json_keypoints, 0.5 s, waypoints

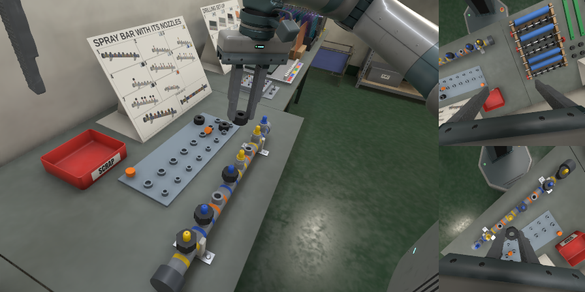R 486 -177 192, 1 0 -100, 58 81 1, 33. L 593 221 319, 0 0 -100, 0 100 0, 128. Base. Camera 243 244 470, 45 -65 -61, -77 -63 10
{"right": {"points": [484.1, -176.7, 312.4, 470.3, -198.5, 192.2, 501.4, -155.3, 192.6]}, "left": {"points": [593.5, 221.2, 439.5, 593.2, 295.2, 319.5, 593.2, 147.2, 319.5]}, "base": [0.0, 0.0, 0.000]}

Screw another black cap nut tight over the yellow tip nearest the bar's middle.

{"right": {"points": [460.5, -168.7, 286.2, 459.9, -178.4, 166.1, 460.1, -158.4, 166.2]}, "left": {"points": [594.0, 221.1, 439.3, 593.7, 295.2, 319.4, 593.7, 147.2, 319.3]}}
